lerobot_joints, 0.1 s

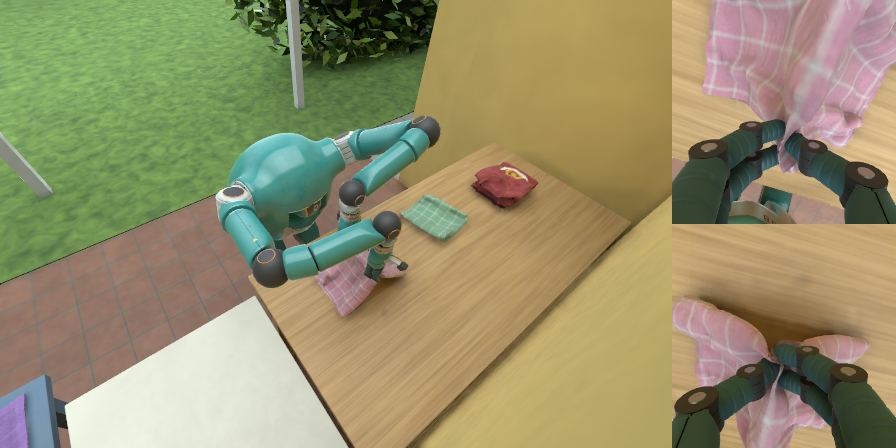R joints 129 42 -72 88 -77 98 -28, 509 -1 930, 0 0 -100, 24 -97 0, 0, tips 0 -12 145, 12 0 146, -12 2 145. L joints 153 49 -95 117 -59 74 17, 368 5 929, 0 0 -100, 25 -97 0, 0, tips 0 9 145, 12 -6 147, -12 -6 146. Torso joints 337. Base. Camera 811 -430 1763, -49 42 -76, 63 77 2
{"right_j1.pos": 129.1, "right_j2.pos": 42.1, "right_j3.pos": -71.6, "right_j4.pos": 88.0, "right_j5.pos": -77.5, "right_j6.pos": 97.9, "right_j7.pos": -28.2, "right_grip.pos": 0, "right_thumb_x.pos": 0.0, "right_thumb_y.pos": -11.7, "right_thumb_z.pos": 144.8, "right_index_x.pos": 11.5, "right_index_y.pos": 0.2, "right_index_z.pos": 146.5, "right_middle_x.pos": -11.5, "right_middle_y.pos": 1.9, "right_middle_z.pos": 145.4, "left_j1.pos": 153.0, "left_j2.pos": 49.4, "left_j3.pos": -94.7, "left_j4.pos": 117.3, "left_j5.pos": -59.2, "left_j6.pos": 74.4, "left_j7.pos": 17.0, "left_grip.pos": 0, "left_thumb_x.pos": 0.0, "left_thumb_y.pos": 8.8, "left_thumb_z.pos": 144.8, "left_index_x.pos": 11.5, "left_index_y.pos": -6.4, "left_index_z.pos": 146.5, "left_middle_x.pos": -11.5, "left_middle_y.pos": -6.1, "left_middle_z.pos": 145.8, "t1.pos": 336.7, "forward.pos": 0.0, "left.pos": 0.0, "turn_left.pos": 0.0}

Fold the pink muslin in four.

{"right_j1.pos": 131.2, "right_j2.pos": 41.3, "right_j3.pos": -70.8, "right_j4.pos": 85.5, "right_j5.pos": -76.2, "right_j6.pos": 99.8, "right_j7.pos": -28.9, "right_grip.pos": 0, "right_thumb_x.pos": 0.0, "right_thumb_y.pos": 6.3, "right_thumb_z.pos": 135.8, "right_index_x.pos": 11.5, "right_index_y.pos": -14.5, "right_index_z.pos": 138.9, "right_middle_x.pos": -11.5, "right_middle_y.pos": -10.2, "right_middle_z.pos": 139.0, "left_j1.pos": 152.9, "left_j2.pos": 50.7, "left_j3.pos": -91.5, "left_j4.pos": 116.1, "left_j5.pos": -57.7, "left_j6.pos": 78.2, "left_j7.pos": 16.3, "left_grip.pos": 0, "left_thumb_x.pos": 0.0, "left_thumb_y.pos": -8.2, "left_thumb_z.pos": 136.1, "left_index_x.pos": 11.5, "left_index_y.pos": 8.4, "left_index_z.pos": 139.7, "left_middle_x.pos": -11.5, "left_middle_y.pos": 6.2, "left_middle_z.pos": 140.1, "t1.pos": 335.6, "forward.pos": -0.1, "left.pos": 0.0, "turn_left.pos": 0.0}
